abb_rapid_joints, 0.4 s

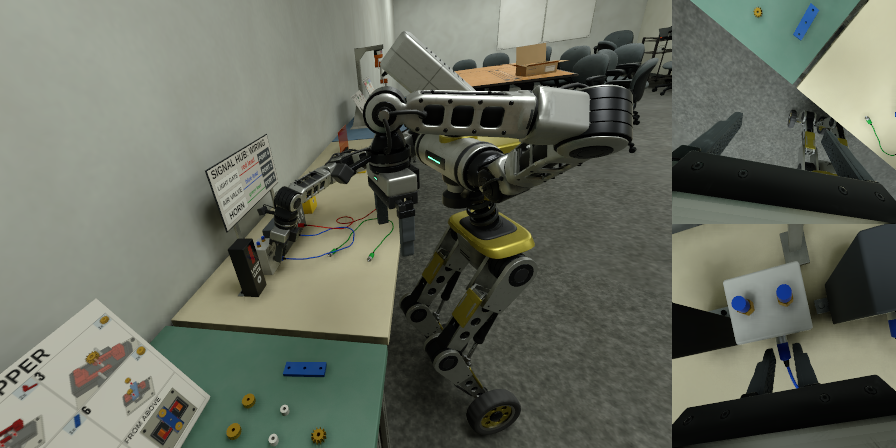R joints 81 5 -81 55 59 -86 74, 615 -57 56, 31 -14 -94, -42 -91 0, 25. L joints -12 125 29 96 126 -99 22, 374 369 306, 0 0 -100, 0 -100 0, 110. Torso joints 354. Base. Camera 535 848 599, -11 -88 -46, -97 20 -14
T_ROB_R: MoveAbsJ [81.4,5.5,-80.5,55.3,58.6,-86.4,74.2], vmax, fine, tool0;
T_ROB_R: g_MoveTo 24.9;
T_ROB_L: MoveAbsJ [-12.0,125.5,29.3,95.9,126.3,-98.5,21.8], vmax, fine, tool0;
T_ROB_L: g_MoveTo 110.0;
Set_torso [353.9];
Set_base [0.0,0.0,0.0];

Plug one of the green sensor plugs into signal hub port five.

T_ROB_R: MoveAbsJ [83.5,17.5,-80.0,79.5,63.8,-89.3,68.2], vmax, fine, tool0;
T_ROB_R: g_MoveTo 31.9;
